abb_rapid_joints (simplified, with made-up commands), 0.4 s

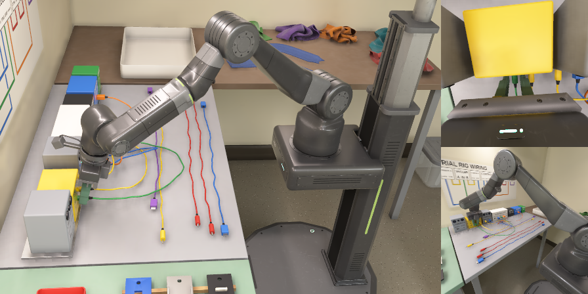R joints -27 63 51 -9 53 32, 748 247 848, 26 0 -97, 0 -100 0, 22. Torso joints 431. Base. Camera 564 1259 1689, -13 -82 -56, -99 11 6
MoveAbsJ [-26.9,63.0,51.3,-8.6,52.5,31.6], v10, fine, tool0;
g_MoveTo 22.4;
Set_torso [430.6];
Set_base [0.0,0.0,0.0];

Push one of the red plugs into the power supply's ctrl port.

MoveAbsJ [-26.8,60.3,53.7,-9.3,52.4,32.2], v60, fine, tool0;
g_MoveTo 25.4;
Set_base [-0.1,0.1,0.0];
